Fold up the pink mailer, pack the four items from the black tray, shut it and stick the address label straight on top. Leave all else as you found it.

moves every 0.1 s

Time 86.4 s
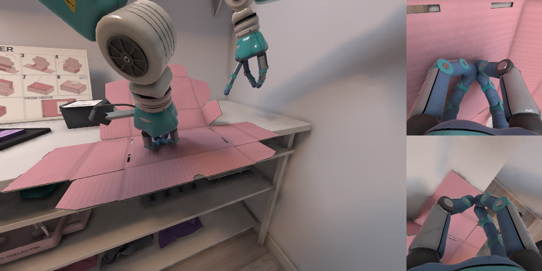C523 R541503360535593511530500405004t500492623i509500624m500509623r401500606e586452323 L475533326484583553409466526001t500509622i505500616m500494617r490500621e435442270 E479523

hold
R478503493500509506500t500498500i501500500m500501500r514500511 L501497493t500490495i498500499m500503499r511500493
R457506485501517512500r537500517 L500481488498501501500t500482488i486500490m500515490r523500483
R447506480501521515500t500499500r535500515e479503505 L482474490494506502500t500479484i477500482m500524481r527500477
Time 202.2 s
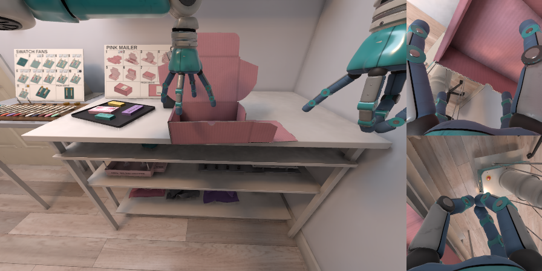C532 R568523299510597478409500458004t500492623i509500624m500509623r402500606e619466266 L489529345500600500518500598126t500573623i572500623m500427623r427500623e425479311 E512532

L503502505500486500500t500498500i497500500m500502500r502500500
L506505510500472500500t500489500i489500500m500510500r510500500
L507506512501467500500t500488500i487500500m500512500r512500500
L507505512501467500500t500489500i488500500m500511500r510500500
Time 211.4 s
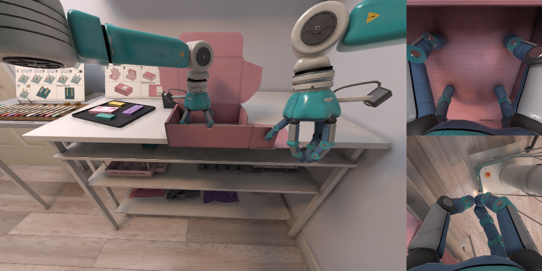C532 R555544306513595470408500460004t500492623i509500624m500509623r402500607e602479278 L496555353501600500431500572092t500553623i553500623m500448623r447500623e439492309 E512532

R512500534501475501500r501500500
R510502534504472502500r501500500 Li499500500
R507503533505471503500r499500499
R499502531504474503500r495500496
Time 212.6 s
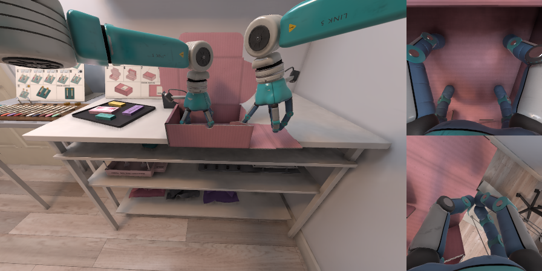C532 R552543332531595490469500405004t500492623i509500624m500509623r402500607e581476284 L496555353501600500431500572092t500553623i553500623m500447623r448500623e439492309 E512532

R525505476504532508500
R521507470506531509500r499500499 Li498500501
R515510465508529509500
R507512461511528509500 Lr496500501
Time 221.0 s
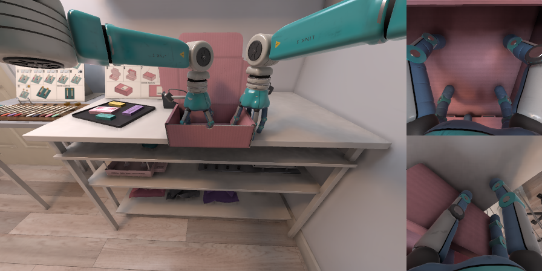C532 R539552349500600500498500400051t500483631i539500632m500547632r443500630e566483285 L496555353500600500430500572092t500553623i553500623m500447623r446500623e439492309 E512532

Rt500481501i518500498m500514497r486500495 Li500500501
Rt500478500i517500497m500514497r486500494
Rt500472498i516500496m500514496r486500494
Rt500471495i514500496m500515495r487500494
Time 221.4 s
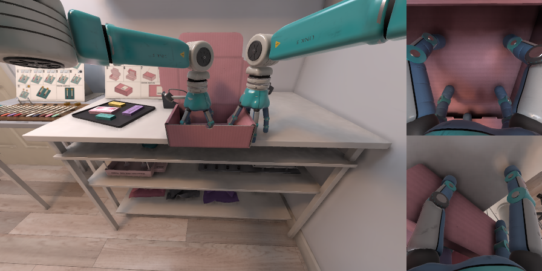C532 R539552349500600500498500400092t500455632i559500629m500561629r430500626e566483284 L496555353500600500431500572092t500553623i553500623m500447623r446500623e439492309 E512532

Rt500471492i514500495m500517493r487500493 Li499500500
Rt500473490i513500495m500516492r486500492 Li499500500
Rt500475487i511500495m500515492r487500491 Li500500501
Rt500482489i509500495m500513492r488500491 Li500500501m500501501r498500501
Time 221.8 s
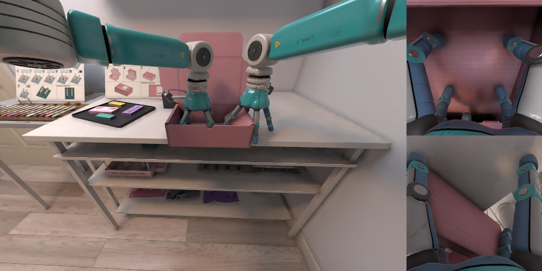C532 R539552349500600500498500400126t500419620i575500623m500578622r415500618e566483284 L496555353501600500431500572092t500553623i553500623m500447623r446500623e439492309 E512532

Rt500491493i506500496m500513492r488500491
R500500502i507500496m500513491r489500491
Rt500501500m500512490r489500490 Lm500500501r498500501
Ri507500496m500512489r489500489
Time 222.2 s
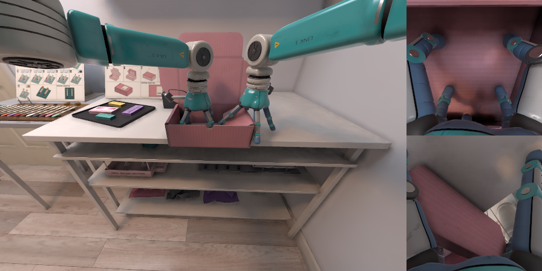C532 R539553350500600500498500400126t500411614i581500620m500592613r403500608e565483284 L496555353501600500431500572092t500553623i553500623m500447623r447500623e439492309 E512532

Ri506500496m500511490r496500496
Ri506500496m500510489r502500502 Lr498500501
Ri506500495m500507493r505500505
Ri506500495m500499501r507500507
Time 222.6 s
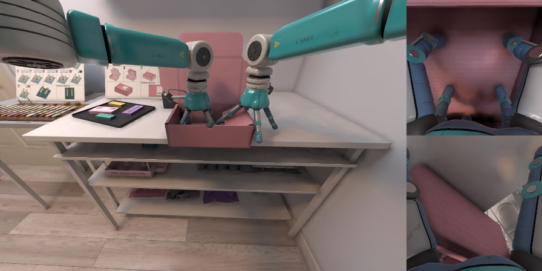C532 R539552350500600500498500400126t500412614i587500616m500602603r400500605e565483284 L496555353501600500431500572092t500553623i553500623m500447623r447500623e439492309 E512532

Ri506500495m500492507
Rt500500499i506500495m500494506r506500505
Rm500495505r507500506
Ri506500495m500494505r506500505 Lr499500501
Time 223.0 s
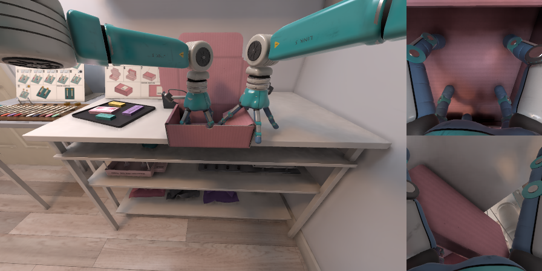C532 R539552350500600500498500400126t500412614i589500615m500596608r406500611e565483284 L496555353501600500431500572092t500553623i553500623m500447623r447500623e439492309 E512532

Ri506500495r506500505
R500503499
R499510498
R499514497
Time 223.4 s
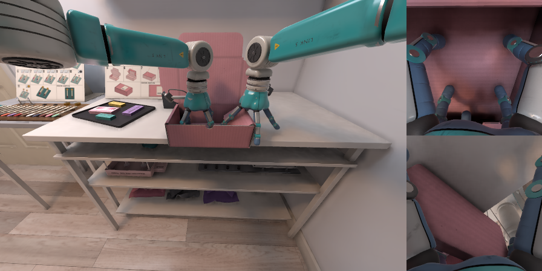C532 R539554349500600500498500400126t500412613i592500612m500591613r411500614e565484284 L496555353501600501431500572092t500553623i553500623m500447623r447500623e439492309 E512532

R498514498
R499512499 Lm500499500
R500511500
R500508500t500500501i506500495m500501500r491500492
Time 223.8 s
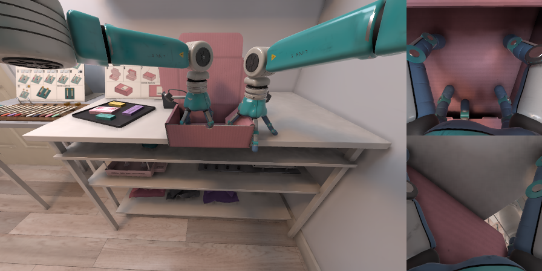C532 R539559349500600500498500400126t500412613i592500612m500591613r411500614e564487284 L496555354501600501430500572092t500553623i553500623m500447623r447500623e439492309 E512532

Rm500498502r488500489 Lr499500500
Ri506500495m500496503r489500489 Li500500502m500499501
Ri505500495m500497502r493500493
Rt500501501i503500497m500499501r500500499
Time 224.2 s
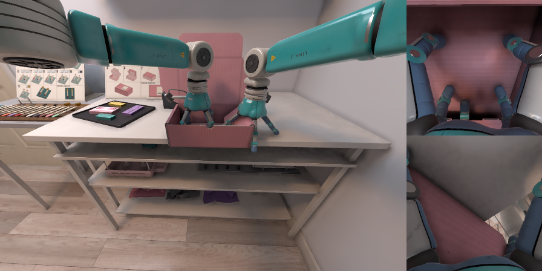C532 R538559349499600501498501400126t500412614i598500607m500589615r401500606e564487284 L496555354500600500430500572092t500553623i553500623m500447623r447500623e439492309 E512532

Ri500500499r502500502
R501507499
R501509499 Lr500500501
Lm500498500
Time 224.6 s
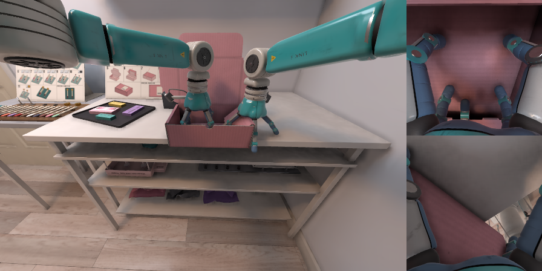C532 R538559349499600501498501400126t500412614i596500608m500590614r404500609e564487284 L496555354500600500430500572092t500553623i553500624m500448623r447500623e440492309 E512532

Li500500501
Li501500500
L500513498
hold
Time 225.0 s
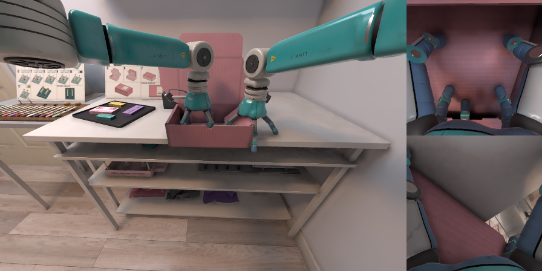C532 R538559349499600501498501400126t500412615i595500608m500590614r404500609e564487284 L496555354500600501430500572092t500553623i553500623m500447623r447500623e440492309 E512532

R501510499
R501511499 Lr501500500
R501512498
R501512498t500499499i503500498m500510491 L500513498
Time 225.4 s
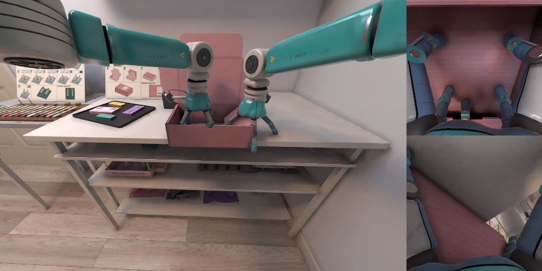C532 R538559349499600502498502400126t500412615i595500608m500590614r404500609e563487284 L496555354501600501430500572092t500553623i553500623m500447623r447500623e440492309 E512532

Rt500499498m500512489
Rt500499497m500511489
R501511498m500509491
R501504498t500499499m500504496 L500514498
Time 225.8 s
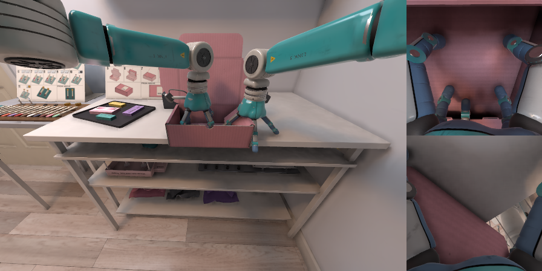C532 R538559349499600502498502400126t500412612i599500606m500600605r404500609e563487284 L496555354500600500430500572092t500553623i553500623m500447623r446500623e440492309 E512532

R501495499t500501502m500499501
R501486501 Lm500497500
R500478502t500502503m500493507r501500500 L499513497r501500501
R500481501t500502503m500494506r501500501 L499512497i499500501m500498501
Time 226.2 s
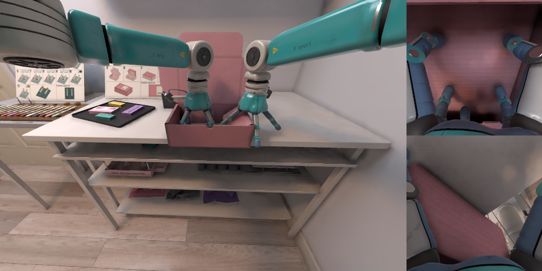C532 R538554349500600500498500400126t500413615i598500606m500598607r404500609e566484284 L496555353501600500431500572093t500553623i554500623m500447623r447500623e439492309 E512532

Rm500493506r502500502
Rt500500499m500492506
Rt500498497m500493505r499500499
Rt500496495m500494505
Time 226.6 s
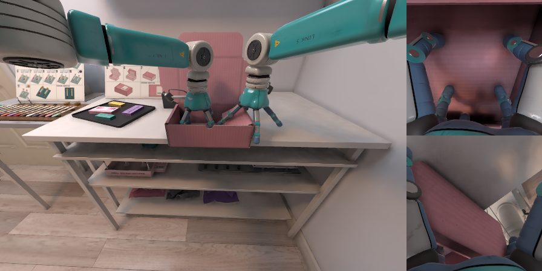C532 R538552349500600500498500400126t500413615i598500606m500589614r406500610e566483284 L496555353501600500431501572093t500553623i554500623m500447623r447500623e439492309 E512532

Rt500497496m500494505r507500505
Rt500499498r509500507 Li498500501
Rt500501501m500502498
Rt500501502m500511491
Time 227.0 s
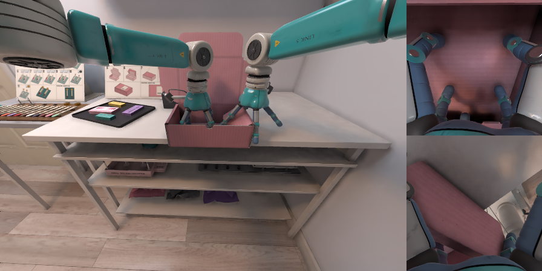C532 R538552349500600500498500400126t500411612i598500606m500584618r414500616e566483284 L496555353501600500431501572093t500553623i554500623m500447623r447500623e439492309 E512532

Rt500502504
Rt500504505m500511491 Lr500500501
Rt500504504m500511490
Rm500511489
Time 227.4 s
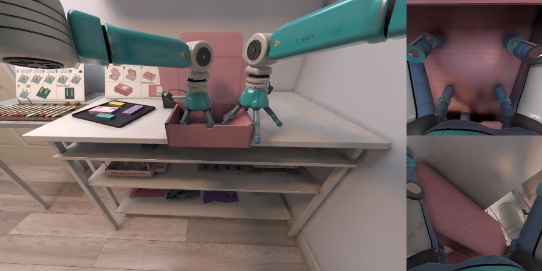C532 R538552349500600500498500400126t500414617i598500606m500596609r414500617e566483284 L496555353501600500431501572093t500553623i554500623m500447623r447500623e439492309 E512532

hold
Li497500501
Lr500500501
hold
Rt500504502i494500505m500484514r510500506
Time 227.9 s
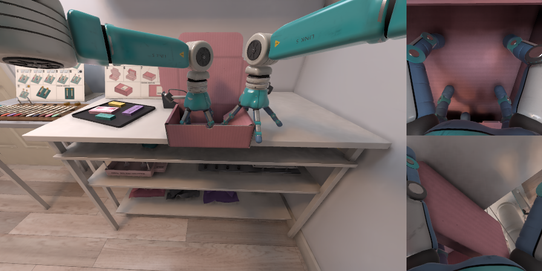C532 R538552349500600500498500400126t500415618i598500606m500602603r415500617e566483284 L496555353501600500431501572093t500553623i554500623m500447623r447500623e439492309 E512532

Rt500550515i461500523m500425530r567500514
Rt500579509i425500524m500392515r585500506
Rt500592488m500408499r582500492
Rt500578463m500444485r552500485 Li496500501
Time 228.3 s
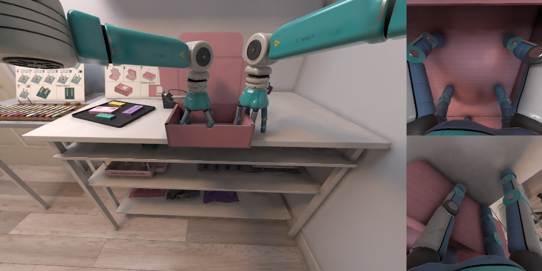C532 R538552349499600500498500400007t500490629i541500632m500511629r469500633e566483284 L496555353501600500431500572093t500553623i554500623m500447623r447500623e439492309 E512532

Rt500547467m500471485
Rt500534471i490500499m500476486r534500485
Rt500530473i493500499m500475487r534500484
Rt500530472m500476487r535500484
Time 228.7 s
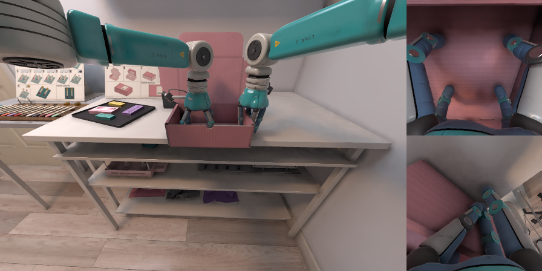C532 R538552349499600500498500400000t500507622i521500631m500512630r481500631e566483284 L496555353501600500431501572093t500553623i554500623m500447623r447500623e439492309 E512532

Rt500528471 Lm500498500
Rt500528470m500476487
R502498500t500527470m500477487r535500483
Rt500525469m500479489
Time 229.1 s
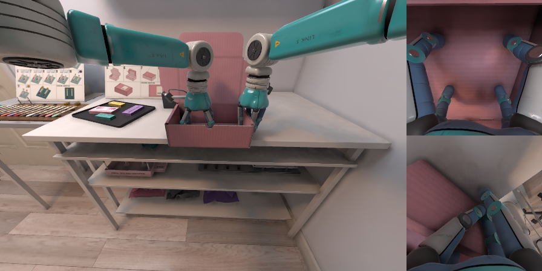C532 R538552349499600500498500400000t500512619i518500631m500515630r482500631e567483284 L496555353501600500431500572093t500553623i554500623m500447623r447500623e439492309 E512532

Rt500523470m500478489 Li495500502
R500499500500500500500t500520472m500479491
Rt500517475m500480492r534500483
Rt500516477m500480493 Lr499500501
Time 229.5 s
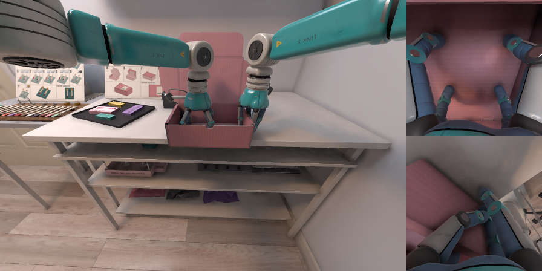C532 R538552349497600500499500400000t500517613i518500631m500518629r482500631e567483284 L496555353500600500431500572093t500553623i554500623m500447623r447500623e439492309 E512532

Rm500480494r532500484
Rt500515479
Rt500513482m500478493 Li495500501
R502498501500501498500t500511484m500477491r532500484
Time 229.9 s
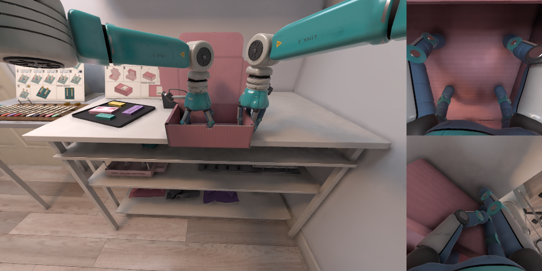C532 R538552349498600500499500400000t500516612i518500631m500518631r482500631e567483284 L496555353500600501431500572093t500553623i553500623m500447623r447500623e439492309 E512532

R503498501500501496500t500509485
R503497501t500508487m500478491 Li494500501
R504497501t500507489m500479491
R504497500t500506491m500479490 Lm500498500
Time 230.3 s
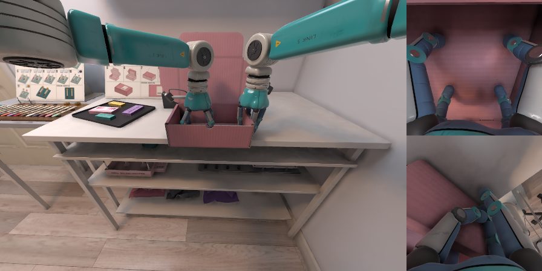C532 R538552348500600500498500400000t500514612i518500631m500516630r481500631e567483284 L496555353501600501431500572093t500553623i553500623m500447623r447500623e439492309 E512532

Rm500480491
Rm500481492 Li495500501
Rm500483493r533500483
Lr501500501
Rr534500483 Lm500501500
Rm500483494 Lr502500501
R501500500 Li497500501
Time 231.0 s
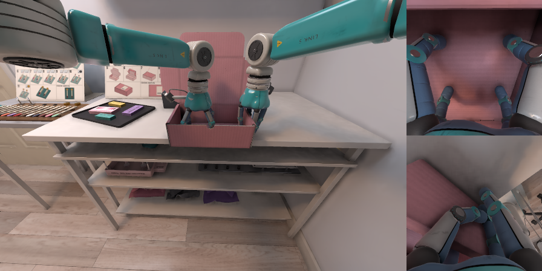C532 R539552348500600500498500400000t500514611i518500631m500516629r481500631e568483284 L496555353501600501431500572095t500553623i552500623m500445623r445500623e439492309 E512532

R501503500 Lm500502500
Rm500482493 Lm500502501r503500501
hold
R502503500r535500483 Li498500501m500503501r504500501
hold
Rt500509499i508500501m500492498r519500493
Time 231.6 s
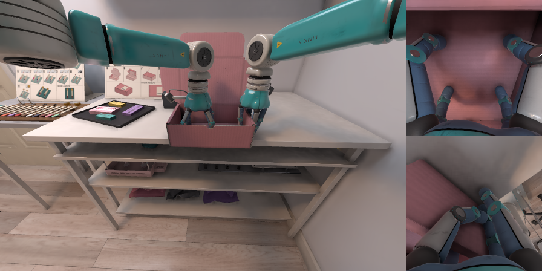C532 R539553349499600501498501400000t500514610i518500631m500516629r481500631e568483285 L496555353501600500431500572094t500553623i552500623m500445623r445500623e439492309 E512532

Rt500492508m500518503r484500502 Li499500501m500504500
Rt500466517i508500500m500523503r481500502 Lr505500500
Rt500478510i509500500m500522501r481500501
Rt500482505i514500501m500521499r481500499 Lm500504501r505500501
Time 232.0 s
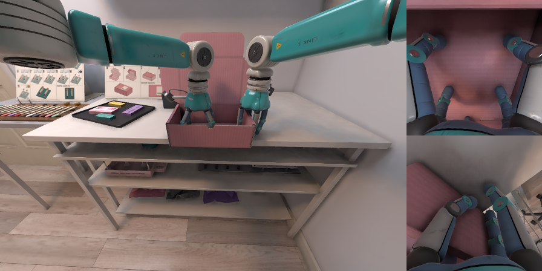C532 R539553348501600500498500400031t500492625i527500631m500536633r464500633e568483284 L496555353501600500431500572094t500553623i552500623m500446623r446500623e439492309 E512532

Rt500472505i518500500m500521497r484500498 Li499500502r506500501
R499499501t500465506i517500499m500520496 Lm500505501
Rt500466502i514500499m500520495r486500498
Rt500469496i516500498m500519494r486500498 Li500500501r507500501
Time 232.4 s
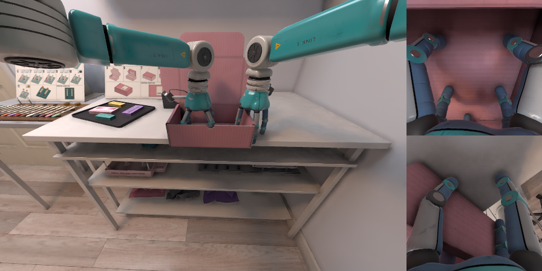C532 R539553348501600500498500400081t500463631i544500632m500557630r455500632e567483284 L496555353500600500431500572094t500553623i552500623m500446623r446500623e440492309 E512532

Rt500470493i514500497m500518493r486500497
Rt500471491i508500498m500517491r485500496
Rt500473487i507500498m500516491r482500494 Lm500506500
Rt500475484i507500498m500513492r482500493 Li501500501r508500501
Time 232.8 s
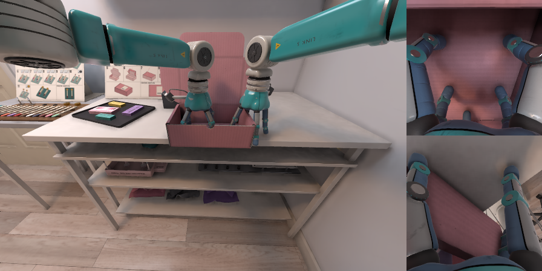C532 R539553348501600500498500400126t500421621i557500630m500579621r435500628e567483284 L496555353500600500431500572094t500553623i552500623m500446623r446500623e440492309 E512532

Rt500478483i507500498m500512492r484500493
Rt500487489i507500497m500513490r485500492 Lm500505501
Rt500495495i507500497m500512489r487500492 Lm500504501r508500502
Rt500500499i507500497m500512489r487500491
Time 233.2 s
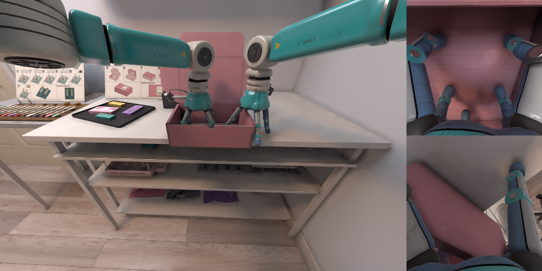C532 R539553348501600500498500400126t500400605i563500628m500594611r418500619e567483284 L496555353501600500431500572092t500553623i553500623m500448623r446500623e440492309 E512532

Rt500502500i507500497m500511489r487500491
Rt500503501i507500497m500509490r489500491
Rt500504501i507500497 Lm500503501r508500501
Rt500503501i507500497m500498502r497500497
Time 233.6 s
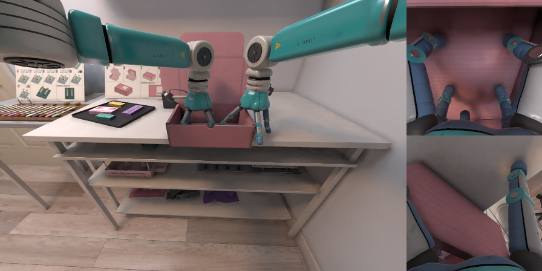C532 R539553348501600500498500400126t500405607i565500627m500603601r406500610e567483284 L496555353501600501431500572092t500553623i553500623m500448623r447500624e439492309 E512532

Rt500500499i507500497m500492509r500500501
Rt500496498i507500497m500491508 Li501500501
Ri507500497m500492507r501500501 Lm500502500
Rt500495498i507500497m500494505r499500499 Lr508500500
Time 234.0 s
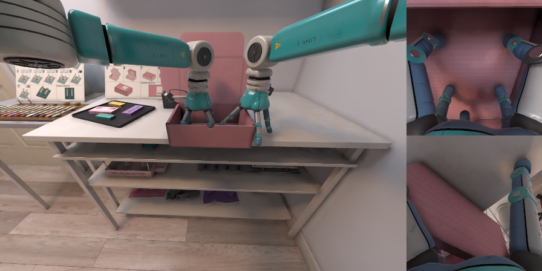C532 R539553348501600500498500400126t500404606i569500626m500594610r406500611e567483284 L496555353501600500431500572092t500553623i553500623m500448623r447500624e439492309 E512532

Rt500496497i507500497m500494505
Rt500497498i507500497m500494505
Rt500500499i507500496m500495504 Lm500501500r509500500
Rt500502501i507500496m500499501 Lm500501501
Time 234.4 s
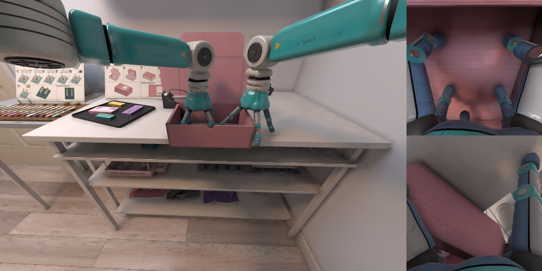C532 R539553348501600500498500400126t500400604i575500623m500589615r406500610e567483284 L496555353501600500431500572092t500553623i553500623m500448623r447500623e440492309 E512532

Rt500503502m500506495 Lr509500501
Rt500503501i507500496m500513489
Rt500504501i507500496 Lm500500501
Ri506500496m500511489
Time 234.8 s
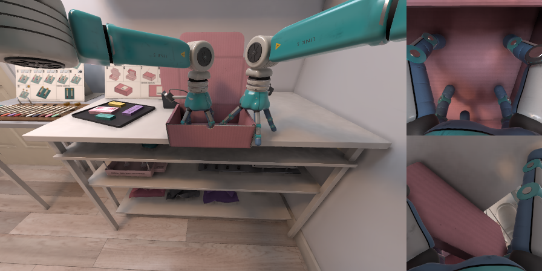C532 R539553348501600500498500400126t500405607i582500620m500596609r405500610e567483284 L496555353501600500431500572092t500553623i553500623m500448623r447500623e440492309 E512532

Rt500499500i506500496m500510490
Rt500496498i506500495
Rt500496498m500503496
Rt500496498i506500495m500495506 Lm500499500
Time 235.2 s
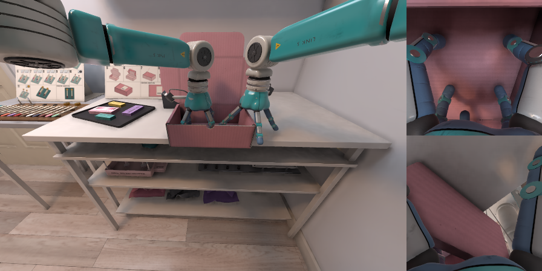C532 R539553348501600500498500400126t500403606i586500617m500603601r405500610e567483284 L496555353501600500431501572092t500553623i553500623m500448623r447500623e440492309 E512532

Rt500496497i506500495m500492509
Rt500497498m500492508
Rt500499499i506500495m500492507 Lr507500501
R499504499t500501500i506500495m500492506 Lm500498500
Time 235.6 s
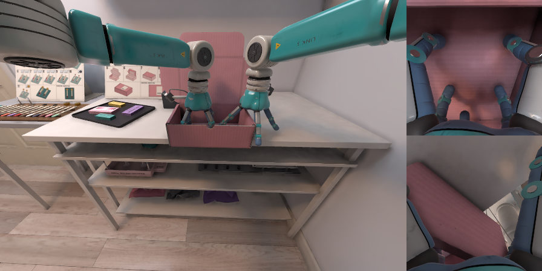C532 R539553348501600500498500400126t500400604i588500615m500594611r405500610e567483284 L496555353501600500431500572092t500553623i553500623m500448623r447500623e440492309 E512532

R499510497500501500500t500504502i506500495m500495504
R500513497t500504502i506500495m500497503
R500511498t500503501i506500495
R499510499t500499500i506500495m500503498
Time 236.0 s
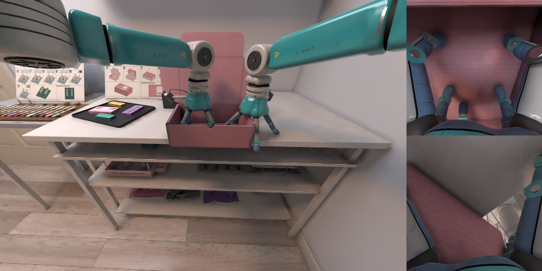C532 R539558347501600500497500400126t500405607i592500613m500589615r405500610e567486284 L496555353501600500431500572092t500553623i553500623m500448623r447500623e440492309 E512532

R500508501t500498499i506500495m500509492 Lm500497500
R500506500t500498499i505500495m500511490
R500499500i505500495m500511489
Rt500499499m500510490
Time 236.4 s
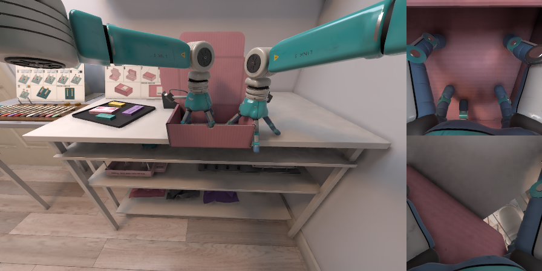C532 R539558348500600501497501400126t500403606i596500609m500595609r405500610e567486284 L496555353500600501431500572092t500553623i553500623m500448623r447500623e440492309 E512532

Ri505500495m500510490 Li502500500
hold
Ri502500498m500502498 Lm500497501
R499502500m500495505
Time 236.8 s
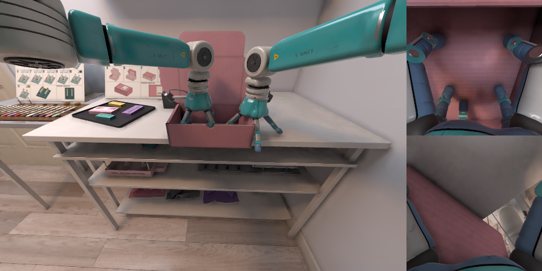C532 R539558347501600500497500400126t500403606i600500605m500602603r405500610e567486284 L496555353501600501431500572093t500553623i553500623m500447623r448500623e439492309 E512532

R499506500499500500500 Li501500501r506500501
R499508499m500494506
R500507499499500500500m500495505
Rm500494505 L497513498
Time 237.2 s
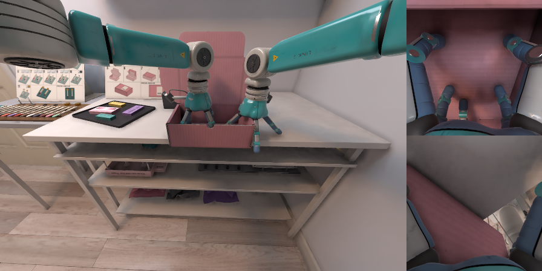C532 R539559348500600500497500400126t500403606i600500605m500597608r405500610e566487284 L496555354501600500431501572093t500553623i553500623m500447623r448500623e440492309 E512532

R500507499t500498499m500494505
Rm500494505 Lm500497500
R500495498t500498499m500494505
R499472494
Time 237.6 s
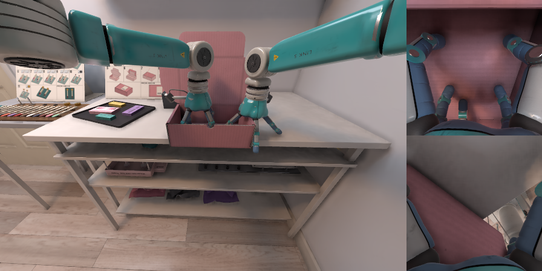C532 R539558347500600500498500400126t500401605i600500605m500590614r405500610e567486284 L496555353501600500431501572093t500553623i553500623m500447623r448500623e440492309 E512532

R499452489t500501501m500499500 Li501500502r505500501
R501445482t500503502m500506495
R503451474500503500500m500512490 L497510498501500501500
R507458467500507500500t500501500m500509492r497500497 L499503498504500499500
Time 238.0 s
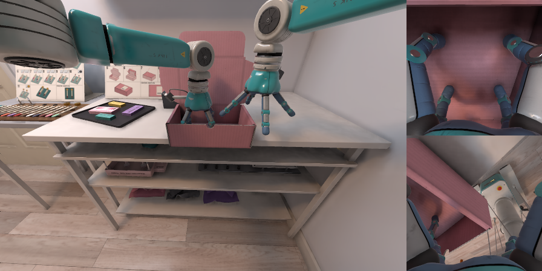C532 R539540341500600500497500400126t500402606i600500605m500589614r405500610e584472284 L496555353501600500431500572093t500553623i553500623m500447623r448500623e439492309 E512532

R507470469499508500500i499500500m500506494 L501500499506499498500i501500501
R504485482t500499499m500505495r496500496 Lm500499500r499500500
Ri499500501r495500495 Lm500502499r496500499
Rm500506495 Lm500502500
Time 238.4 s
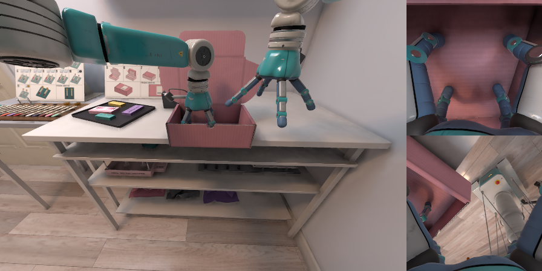C532 R541530331500600500489500401126t500403606i597500607m500596609r404500609e593467282 L497554353501600505430497572094t500553623i554500624m500445623r450500624e437492309 E512532

R500499500500500500500m500505495 L500499500500500500500
Rm500503497 Li499500500
Rm500499500r497500497 Lr499500500
hold
